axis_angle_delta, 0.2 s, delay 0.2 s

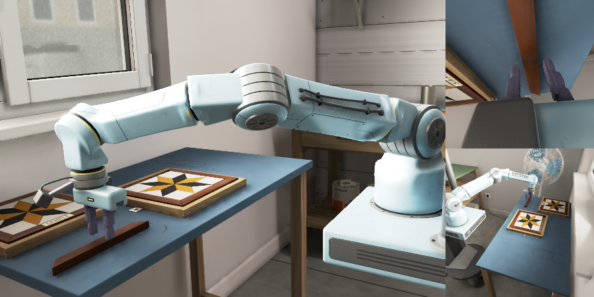R 534 499 817, 0 0 -100, -100 0 0, 35. Camera -136 1040 1146, 54 -81 -22, -84 -55 -4

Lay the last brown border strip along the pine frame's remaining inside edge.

position: -0.3 0.0 -1.2; gripper: 2.1
